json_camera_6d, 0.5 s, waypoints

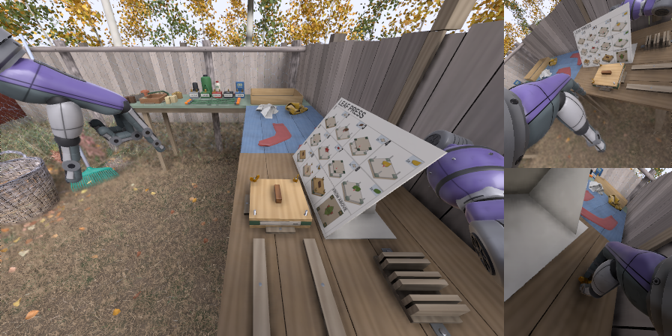R 465 46 625, 0 82 58, -13 -57 81, 7, tips 15 31 124, 16 61 126, 6 44 74, -10 40 66. L -207 -15 268, 0 82 57, -69 42 -59, 72, tips 15 13 123, 15 -106 124, 6 -44 74, -10 -40 66. Base. Head 0 35. Camera 412, 0 -82 -57
{"right": {"position": [0.465, 0.046, 0.625], "rotation": [-0.991, 0.079, -0.105, -0.131, -0.571, 0.810], "gripper": 0.007, "thumb": [0.015, 0.031, 0.124], "index": [0.016, 0.061, 0.126], "middle": [0.006, 0.044, 0.074], "ring": [-0.010, 0.040, 0.066]}, "left": {"position": [-0.207, -0.015, 0.268], "rotation": [0.722, 0.395, -0.568, -0.692, 0.416, -0.590], "gripper": 0.072, "thumb": [0.015, 0.013, 0.123], "index": [0.015, -0.106, 0.124], "middle": [0.006, -0.044, 0.074], "ring": [-0.010, -0.040, 0.066]}, "base": [0.000, 0.000, 0.000], "head": [-0.001, 0.611]}

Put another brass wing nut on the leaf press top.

{"right": {"position": [0.466, 0.047, 0.625], "rotation": [-0.992, 0.080, -0.103, -0.130, -0.570, 0.812], "gripper": 0.000, "thumb": [0.016, 0.040, 0.122], "index": [0.017, 0.049, 0.123], "middle": [0.006, 0.044, 0.072], "ring": [-0.010, 0.040, 0.064]}, "left": {"position": [-0.207, -0.015, 0.268], "rotation": [0.722, 0.395, -0.568, -0.692, 0.416, -0.590], "gripper": 0.072, "thumb": [0.015, 0.013, 0.123], "index": [0.015, -0.106, 0.124], "middle": [0.006, -0.043, 0.075], "ring": [-0.010, -0.040, 0.066]}, "base": [0.000, 0.000, 0.000], "head": [0.000, 0.611]}
